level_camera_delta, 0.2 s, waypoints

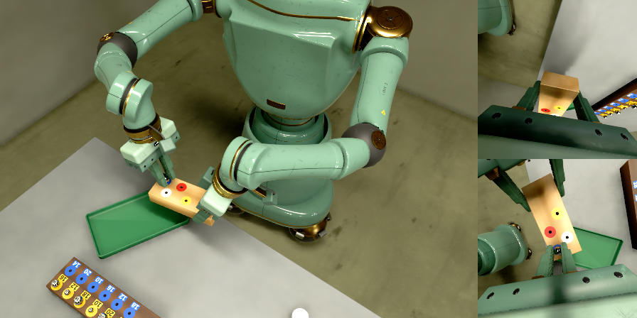R -154 728 540, 20 97 -15, -58 -1 -81, 15. L -65 751 484, -38 91 18, -43 0 -90, 60. Camera 851, 0 78 63, 100 0 0

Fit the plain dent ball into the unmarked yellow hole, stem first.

R500498500500500500497 L500499500500500500484
